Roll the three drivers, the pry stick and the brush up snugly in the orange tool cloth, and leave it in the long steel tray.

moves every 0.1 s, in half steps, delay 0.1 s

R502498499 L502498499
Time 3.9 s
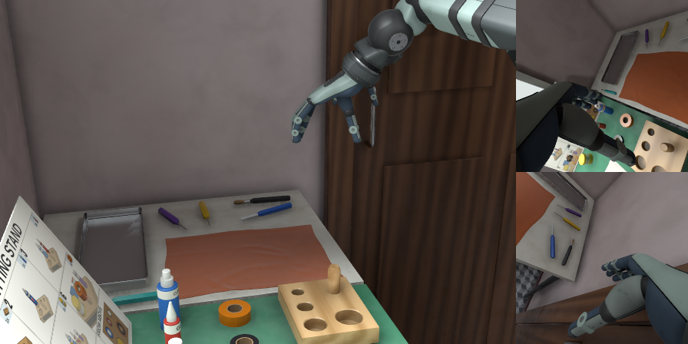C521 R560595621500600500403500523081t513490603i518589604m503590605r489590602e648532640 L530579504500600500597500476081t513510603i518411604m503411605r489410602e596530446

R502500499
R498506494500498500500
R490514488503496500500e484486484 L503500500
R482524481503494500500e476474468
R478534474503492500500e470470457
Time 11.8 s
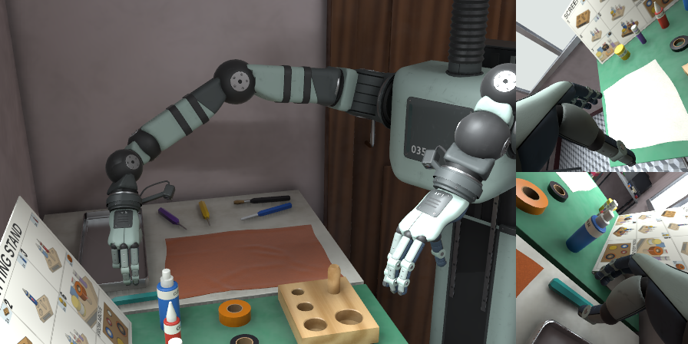C521 R440647504501600493510493401041t513512605i520565606m505566605r491533556e490576565 L553610439500600500585500553081t513510603i518411604m503411605r489410602e637541439

R497520500t500501500i501500500m500499500 L504514507500502500500
Ri500501500
Rt500499500
hold
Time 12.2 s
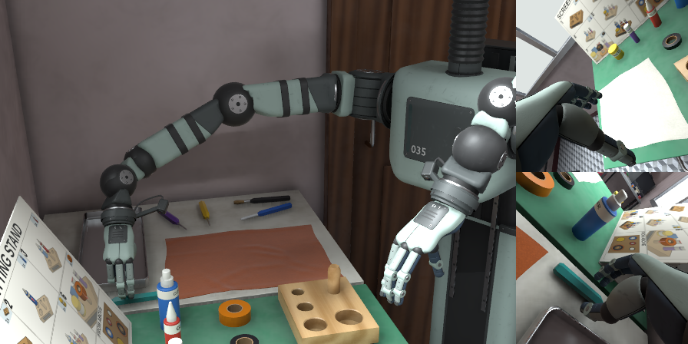C521 R439652504501600493510493401037t513514604i520564605m505564605r491533555e490580565 L553613441500600500586500552081t513510603i518411604m503411605r489410602e637541439

hold
hold
R506498498 L503498500
hold
hold
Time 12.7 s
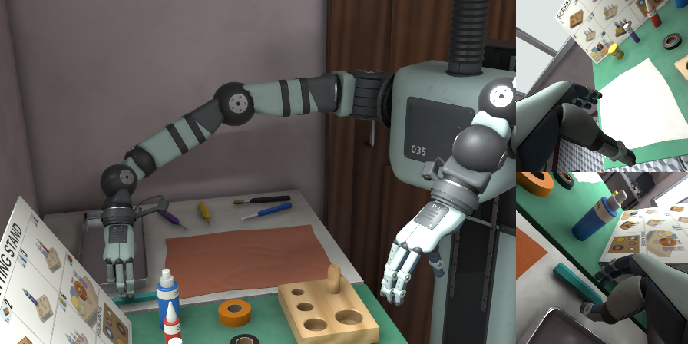C521 R439652503501600493510493401037t513514604i520565605m505564605r491533555e490579565 L553612440500600500586500552081t513510603i518411604m503411605r489410602e637541439

hold
hold
R512508495t500501500i500499500m500499500
R519520492t500506500i500497500m500497500
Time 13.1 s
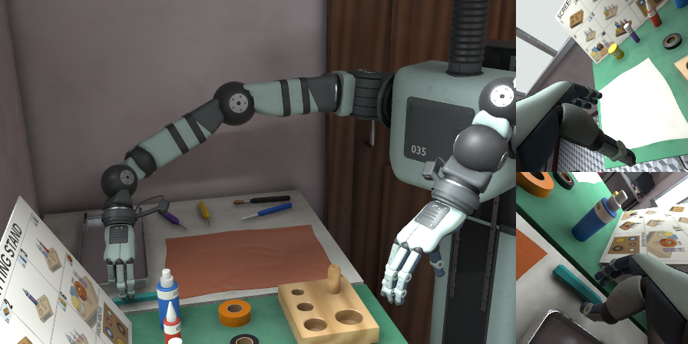C521 R440652503500600493510493401037t513515604i520564605m505564605r491533555e490579564 L553612440500600500586500552081t513510603i518411604m503411605r489410602e637541439

R516526494t500501500i500499500m500499500
R510528499t500504500i500498500m500498500
R504516502t500498500i501500500m500501500
R503508503
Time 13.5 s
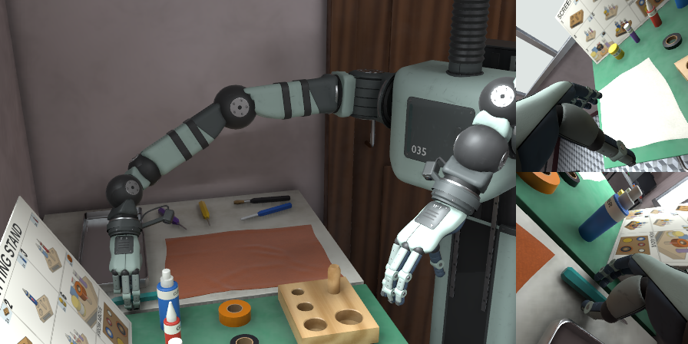C521 R442656502500600493510493401032t513517604i520562605m505562605r491533555e490581563 L553612441500600500586500552081t513510603i518411604m503411605r489410602e637541439

Rm500501500
Rt499498501
Rt499500501i499498500m500498500
Rt499504501i499495500m500495500
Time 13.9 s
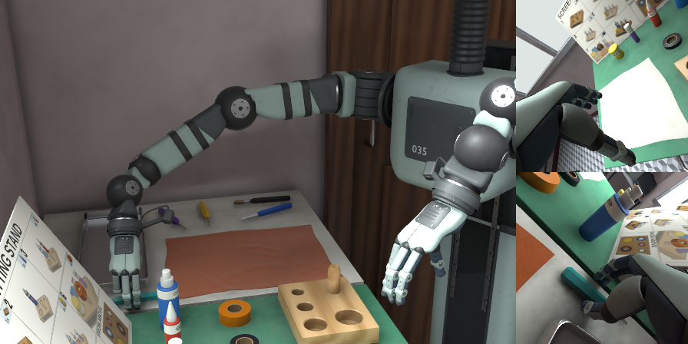C521 R442656502500600493510493401033t513517604i520562605m505563605r491533555e490582563 L553612440500600500586500552081t513510603i518411604m503411605r489410602e637541439

R504506505t499507500i500491500m500491500
Rt499505500i500495500m500495500
Rt500506500i500495500m500495500
Rt500506500i500497500m500496500
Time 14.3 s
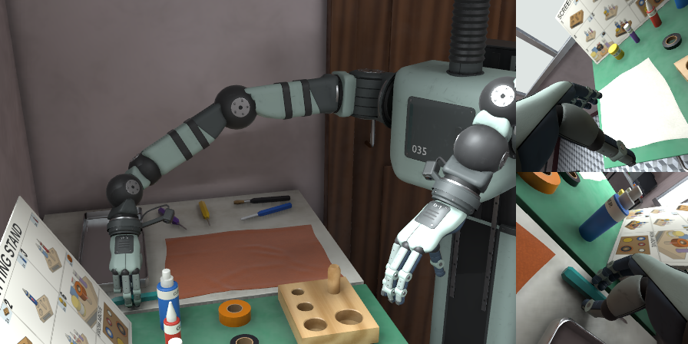C521 R442656502500600493510493401023t513519605i520555605m505555605r491533555e490581563 L553612441500600500586500552081t513510603i518411604m503411605r489410602e637541439

Rt500507500i500497500
R503508500t500505499m500499500
Rt500511497i499496499m500496499
Rt499507499i500499500m500499500
